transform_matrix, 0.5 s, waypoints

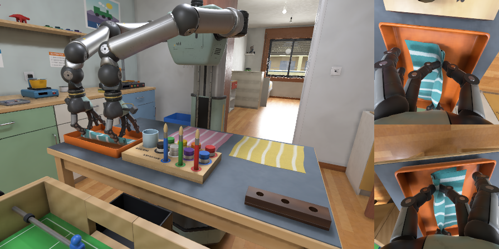R 640 -157 43, -10 -2 -100, -98 -16 10, 1, tips 0 -10 146, 23 77 145, 0 8 148, -23 87 141. L 599 27 46, -9 -1 -100, 98 17 -10, 0, tips 0 19 144, 23 -78 145, 0 2 144, -23 -77 145. Base. Camera 1027 662 318, -77 -56 -29, -59 80 2
right matrix: 0.158 -0.983 -0.096 0.640 -0.988 -0.157 -0.018 -0.157 0.003 0.098 -0.995 0.043; gripper: 0.001; thumb: 0.000 -0.010 0.146; index: 0.023 0.077 0.145; middle: 0.000 0.008 0.148; ring: -0.023 0.087 0.141
left matrix: -0.170 0.981 -0.095 0.599 0.985 0.169 -0.014 0.027 0.002 -0.096 -0.995 0.046; gripper: 0.000; thumb: 0.000 0.019 0.144; index: 0.023 -0.078 0.145; middle: 0.000 0.002 0.144; ring: -0.023 -0.077 0.145
base: 0.000 0.000 0.000

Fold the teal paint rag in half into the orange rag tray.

right matrix: 0.159 -0.981 -0.114 0.652 -0.987 -0.156 -0.030 -0.156 0.012 0.117 -0.993 0.029; gripper: 0.000; thumb: 0.000 0.009 0.136; middle: 0.000 -0.020 0.132; ring: -0.023 0.088 0.139
left matrix: -0.169 0.980 -0.105 0.609 0.986 0.168 -0.015 0.028 0.003 -0.106 -0.994 0.035; thumb: 0.000 0.007 0.139; middle: 0.000 0.019 0.133; ring: -0.023 -0.078 0.145
